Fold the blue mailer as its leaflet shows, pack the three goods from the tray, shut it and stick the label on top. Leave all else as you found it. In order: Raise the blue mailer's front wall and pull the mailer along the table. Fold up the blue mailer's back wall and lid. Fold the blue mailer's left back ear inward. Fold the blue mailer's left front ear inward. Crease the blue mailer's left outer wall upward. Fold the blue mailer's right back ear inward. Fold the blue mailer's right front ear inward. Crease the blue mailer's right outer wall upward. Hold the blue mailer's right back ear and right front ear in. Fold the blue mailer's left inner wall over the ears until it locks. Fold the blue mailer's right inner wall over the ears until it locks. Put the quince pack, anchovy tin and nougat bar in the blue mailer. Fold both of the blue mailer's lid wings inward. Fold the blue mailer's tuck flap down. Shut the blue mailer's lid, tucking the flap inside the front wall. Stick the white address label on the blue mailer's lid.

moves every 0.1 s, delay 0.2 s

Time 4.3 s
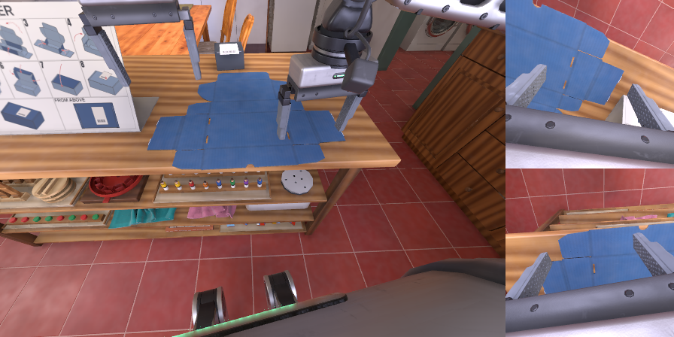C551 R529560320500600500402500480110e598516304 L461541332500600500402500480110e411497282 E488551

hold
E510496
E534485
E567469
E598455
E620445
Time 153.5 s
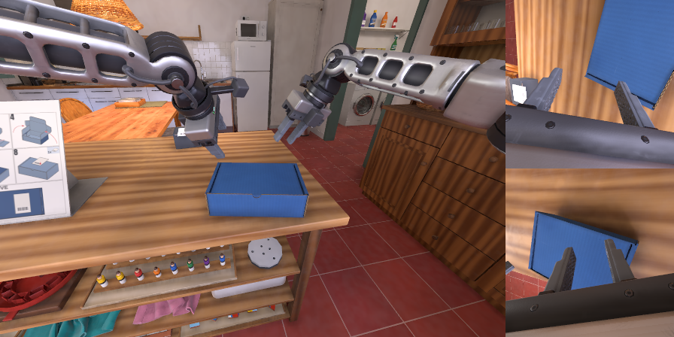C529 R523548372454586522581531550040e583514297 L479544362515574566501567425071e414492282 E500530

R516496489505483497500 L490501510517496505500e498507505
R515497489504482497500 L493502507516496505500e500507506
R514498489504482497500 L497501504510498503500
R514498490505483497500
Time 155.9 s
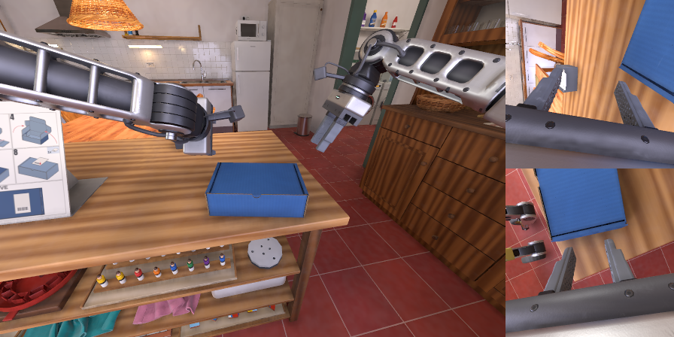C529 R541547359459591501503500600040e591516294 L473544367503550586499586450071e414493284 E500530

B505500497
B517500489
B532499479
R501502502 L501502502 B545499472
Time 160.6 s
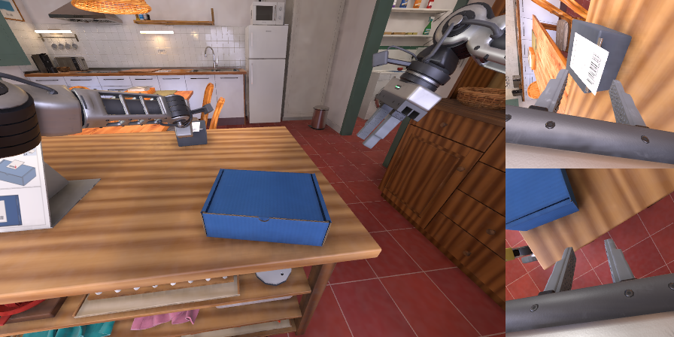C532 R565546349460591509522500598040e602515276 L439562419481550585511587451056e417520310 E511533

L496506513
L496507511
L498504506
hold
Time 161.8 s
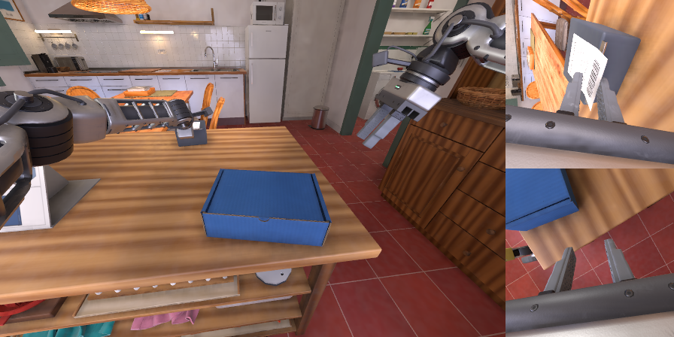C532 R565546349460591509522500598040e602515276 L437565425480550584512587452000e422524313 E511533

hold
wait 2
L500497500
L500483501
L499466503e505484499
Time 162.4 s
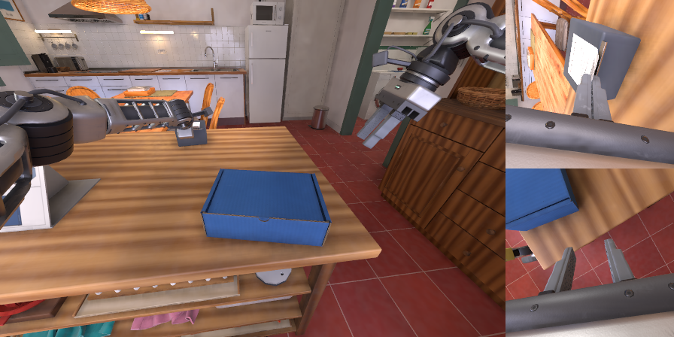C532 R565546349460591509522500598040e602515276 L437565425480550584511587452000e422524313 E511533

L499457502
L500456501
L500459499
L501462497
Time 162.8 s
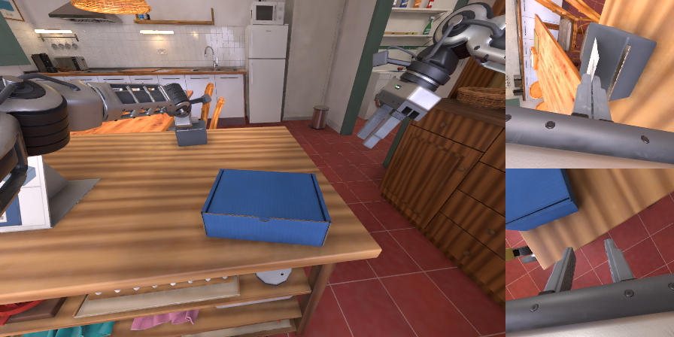C532 R565546349460591509522500598040e601515276 L437550426480550584512587452000e424518312 E511533

L501475497
hold
hold
hold
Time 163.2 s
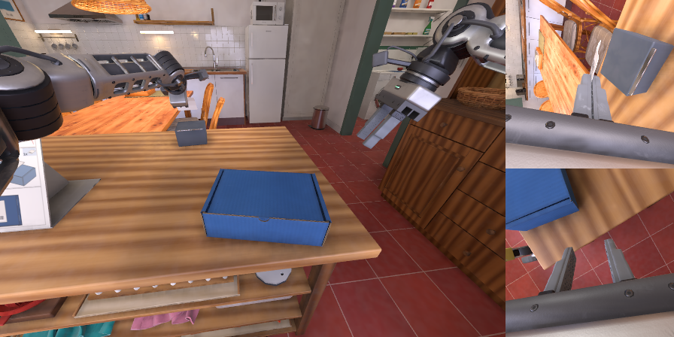C532 R565546349460591509522500598040e602515276 L437538425480550584512587452000e425514311 E511533

B498500501
L500500500 B490500506
B475500515
L499498498500500500500 B460499525
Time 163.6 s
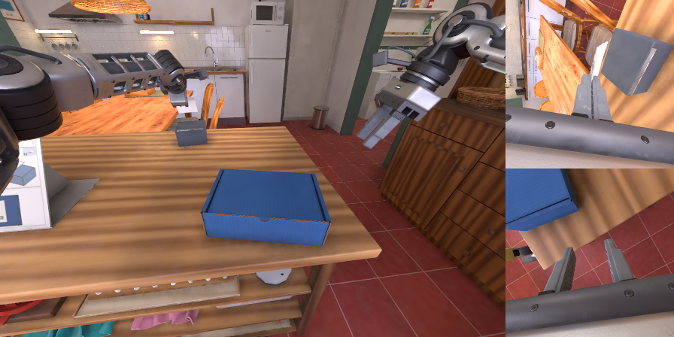C532 R565546349460591509522500598040e601515275 L437538425480550584512587452000e424514310 E511533

R498498498 L498498498 B451499531
L498499499 B451499531
L499500500 B459499526
B473499517
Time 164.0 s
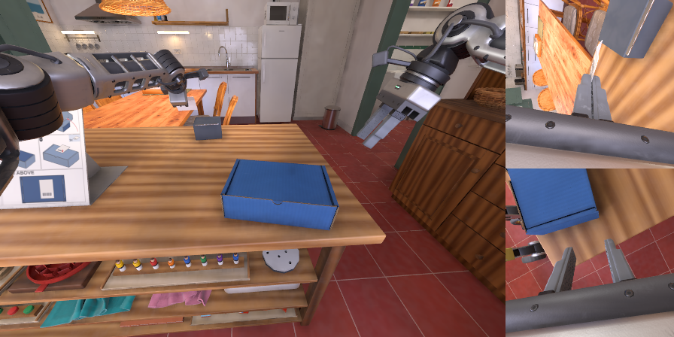C532 R565546349460591509522500598040e600515275 L437538426480550584512587452000e423514308 E511533

R502501501 L503501502 B489499507
hold
hold
hold
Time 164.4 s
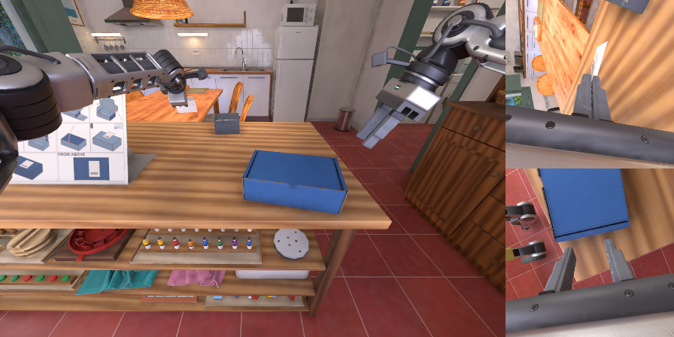C532 R565546349460591509522500598040e602515276 L437537426480550584512587452000e425514311 E511533

hold
hold
hold
E492498
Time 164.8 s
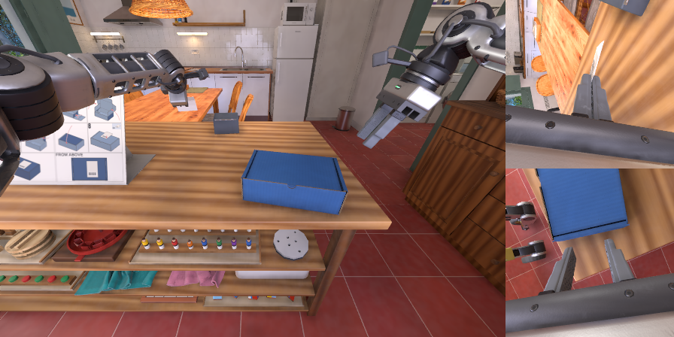C532 R565546349460591509522500598040e602515276 L437538426480550584512587451000e425514311 E511533

E474493
E457488
E456488
hold
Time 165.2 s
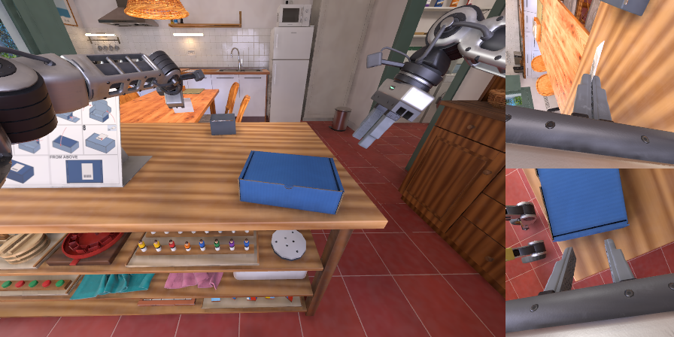C531 R558546352460591507516500599040e599515282 L426538422475550583514587452000e420514306 E508532

hold
hold
hold
hold
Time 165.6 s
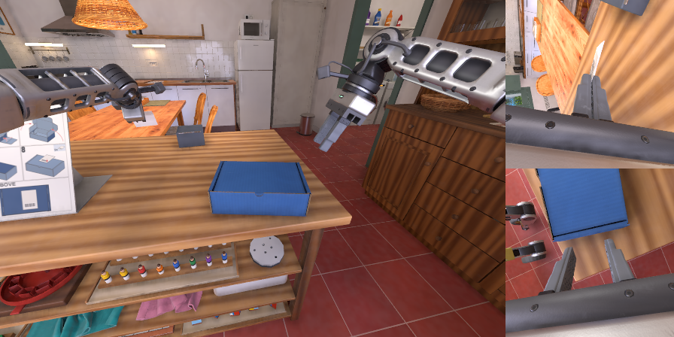C529 R542547359459591502504500600040e591516294 L402539410465550579520587454000e411515296 E500530

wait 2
R501505508 L518501491500502500500
R501509515 L535502483500504500500
R501507512 L541503479500505500500
L540504479500505500500
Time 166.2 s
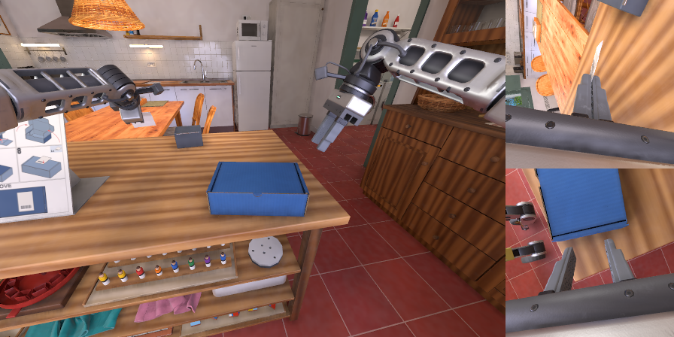C529 R542548361459591501503500600040e589517296 L407539408466550580519587454000e409512293 E500530

L541503479500505500500
L542503480500505500500
L542503480499505500500
L541503479499505500500e504490497
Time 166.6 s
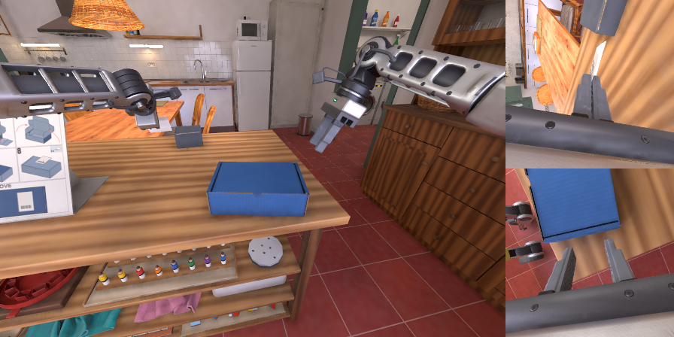C529 R542549363459591501503500600040e587517297 L425540398472549582516587453000e406508289 E500530

L541503479500505500500
L541503480500505500500
L541503480500505499500
L541503479500505499500
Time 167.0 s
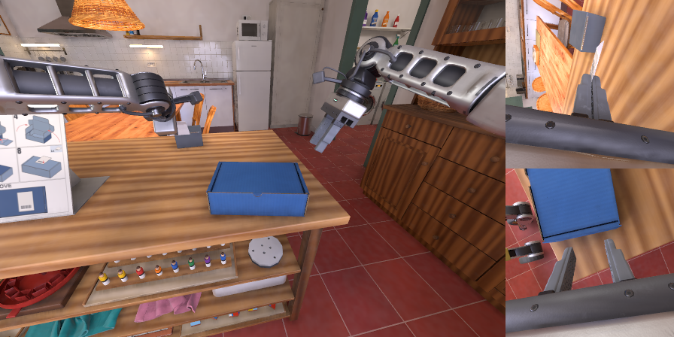C529 R542549363459591501503500600040e587517297 L443542389478550584512587452000e408505289 E500530

L541503479499505500500
L541503480499505500500e515491503
L541504480500505500500
L541503479500505500500
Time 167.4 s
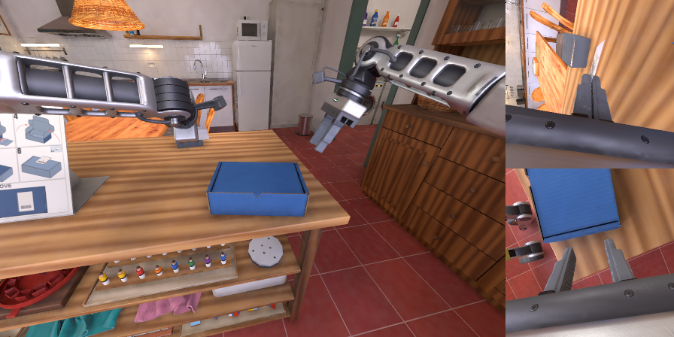C529 R542549363459591501503500600040e587517297 L461543380485550585509587451000e413502290 E500530

L540503479500505500500
L540503479500505500500
L541504479500505500500
L541504479500505500500e525493504
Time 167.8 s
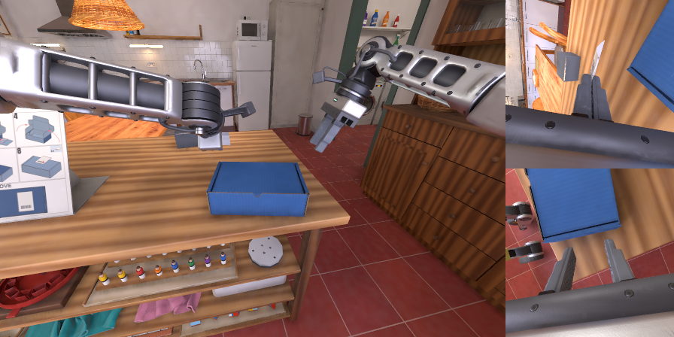C529 R542549363459591501503500600040e587517297 L478544371491550586505587451000e421500293 E500530

L541503480500505500500
L541502479500505500500
L541503479499505500500
L538503481499505500500
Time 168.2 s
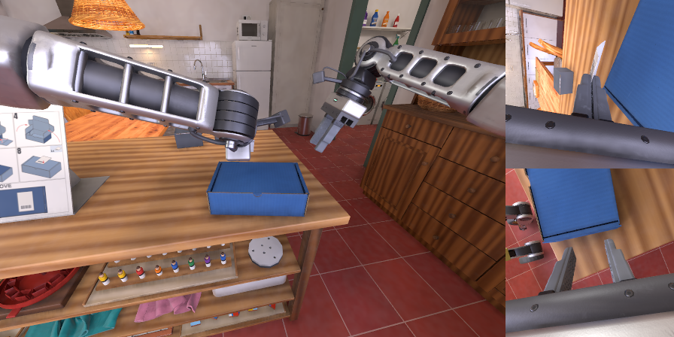C529 R542549363459591501503500600040e587517297 L496545362498550587501587451000e433498295 E500530

L524502488
hold
hold
hold
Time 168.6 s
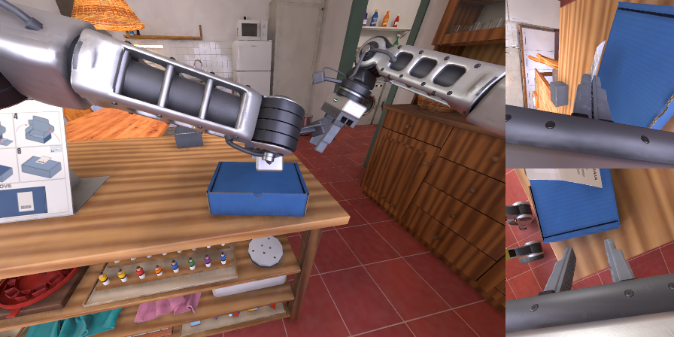C529 R542549363459591501503500600040e587517297 L509546355502550586498586450000e440498295 E500530

L500500500500501500500
hold
hold
R500500501
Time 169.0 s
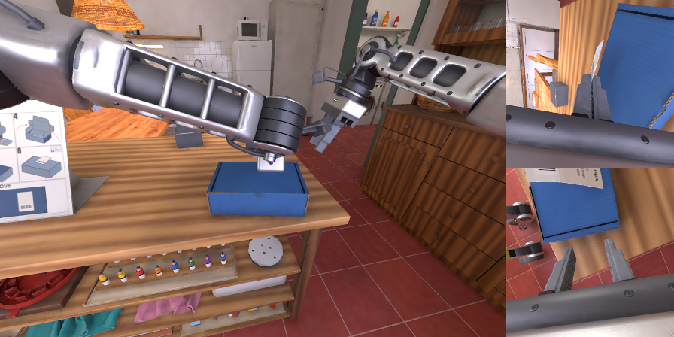C529 R542549363459591501503500600040e587517297 L509546355503550586498586450000e440498295 E500530

hold
hold
hold
L500508500
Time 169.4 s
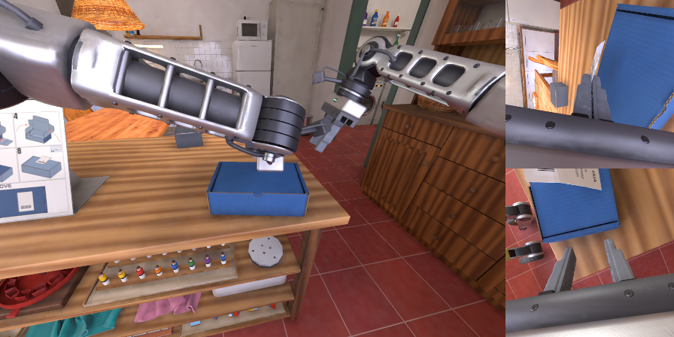C529 R542549363459591501503500600040e587517297 L509546355503550586498586450000e440498295 E500530

R496501500 L500516500
R477507501 L500519499
R457513501 L500518497
R448517501 L499517494
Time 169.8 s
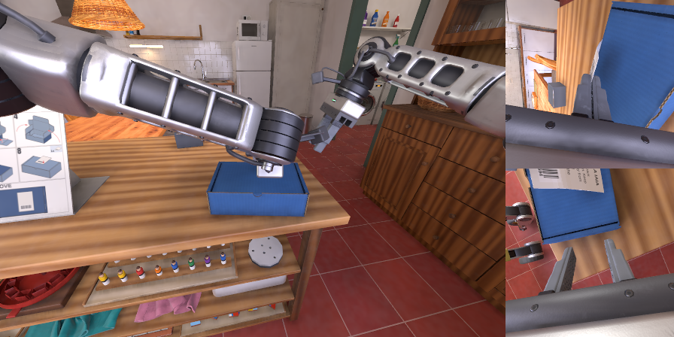C529 R538551364459591501503500600040e585518298 L509552355503550586498586450000e440500297 E500530

R449520502 L500516491
R454526502 L500517491e505503502
R462529501 L500518493
R476527501 L500518495
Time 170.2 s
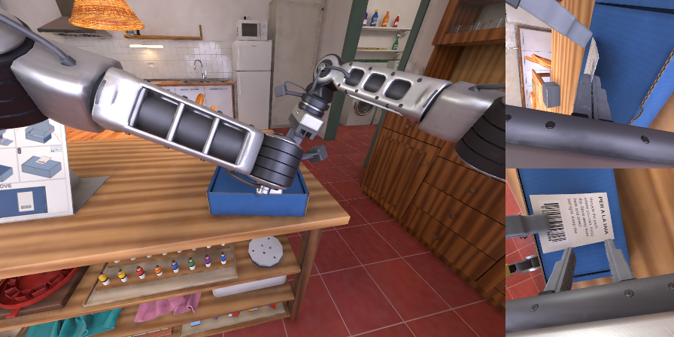C529 R516560364460591501503500600040e575521302 L509559352503550586498586450000e442503298 E500530

R489522501 L500517497500500500512
R497513500 L501510499
R499505500
L499501500
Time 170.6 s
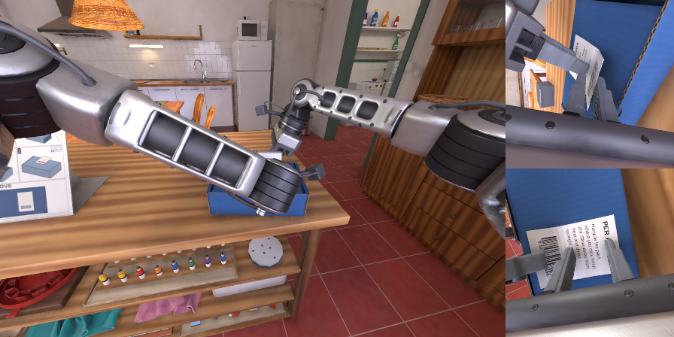C529 R510568365459591502503500600040e572525304 L509566350503550586498587450012e443505300 E500530

hold
hold
L500499498
L500493488
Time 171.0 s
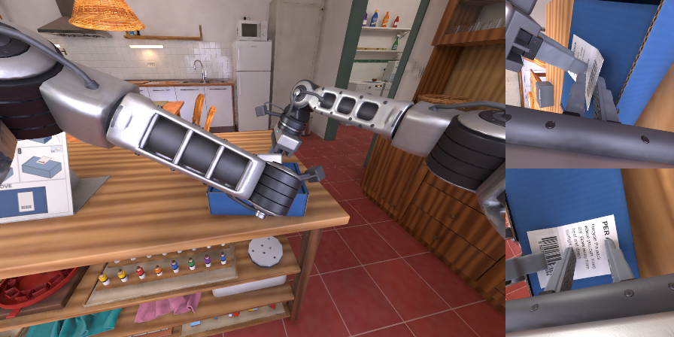C529 R510568365459591502504499600040e572525304 L509566350503550586498587450012e443506300 E500530

R499502499 L497485478500500500528
R499492497 L483479478
R499481492 L469475483
R499479485 L460474489e458482481
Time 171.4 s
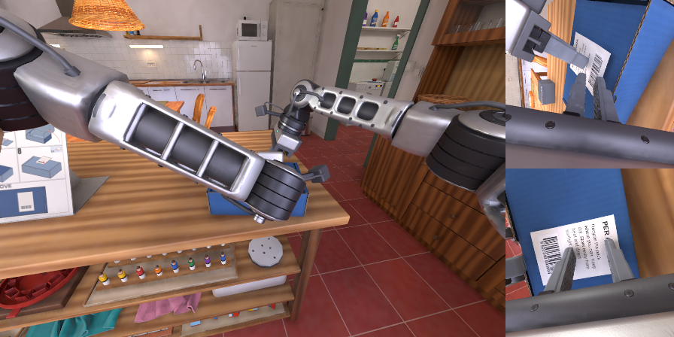C529 R509567364460591502504500600040e572524304 L506560343503550586498586450040e439501297 E500530

R500489479 L457476494e454486478
R501504482 L455478498e451492476
R500515488 L455478500e450497474
R500518493 L455478501e451501471
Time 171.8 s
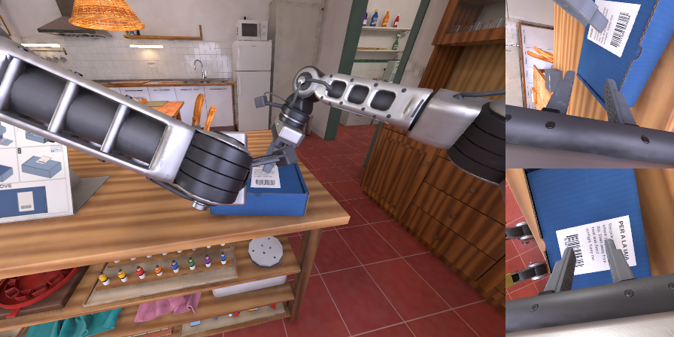C529 R509563357459591502503500600040e578522302 L488549339503550586498587450040e419495288 E500530

R500516497 L458480501e456505471
R501510499 L474488501e474504481
R501500500 L491496501
R505482496e503488496
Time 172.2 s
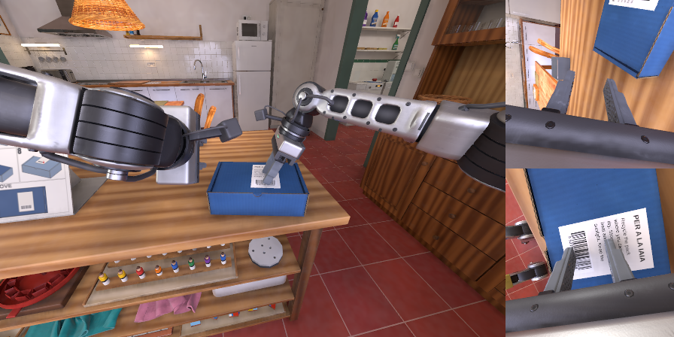C529 R509568355459591502504499600040e581524301 L471541340503550587498587450040e401496277 E500530

R509463491e507479492
R517456482
R525463475
R531472470
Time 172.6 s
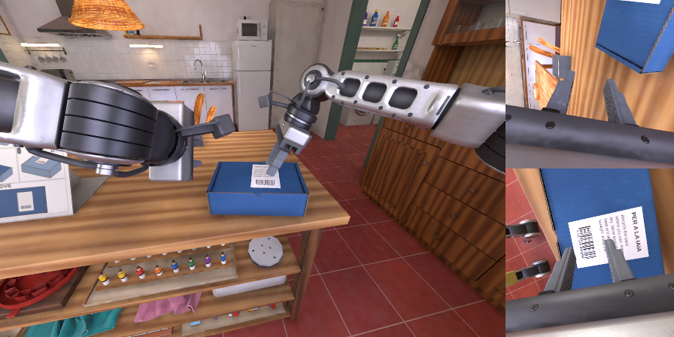C529 R513556351459591502503500600040e585517298 L471541340503550586498587450040e401496277 E500530

R533479467
R535485465
R534489467
R521494479
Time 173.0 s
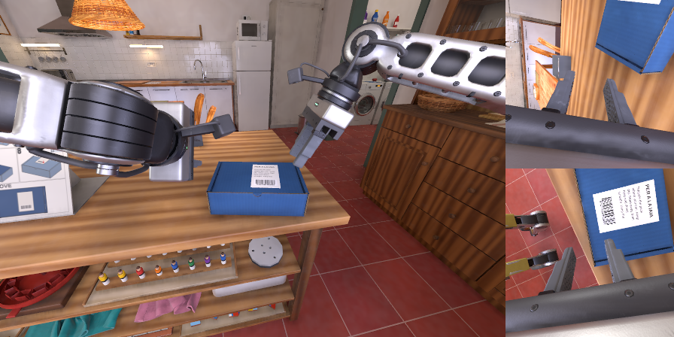C529 R527546337459591502504499600040e600515287 L471541340503550586498586450040e401496277 E500530

R507499493
hold
hold
R500500500
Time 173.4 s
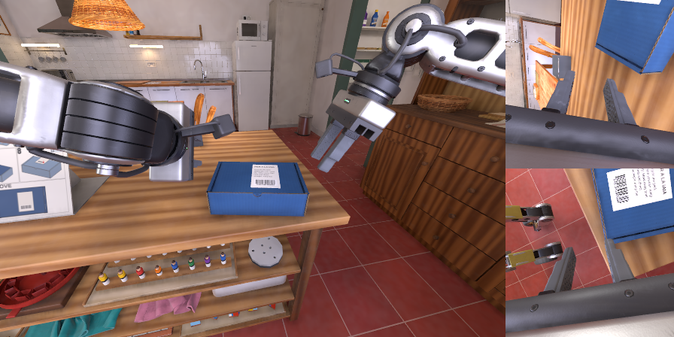C529 R533544331459591502504500600040e606515283 L471541340503550586498586450040e401496277 E500530

hold
hold
hold
hold
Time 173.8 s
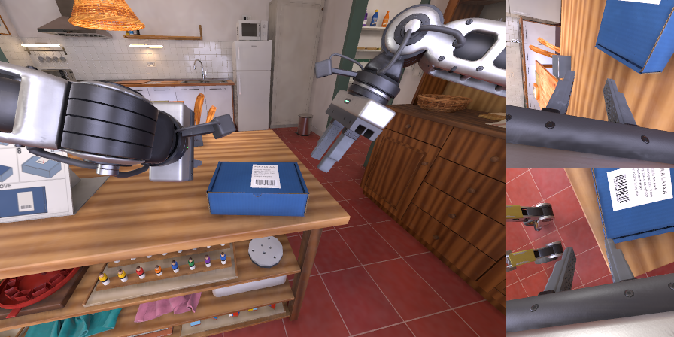C529 R533544331459591501503500600040e605515283 L471541340503550586498586450040e401496277 E500530

hold
hold
hold
hold
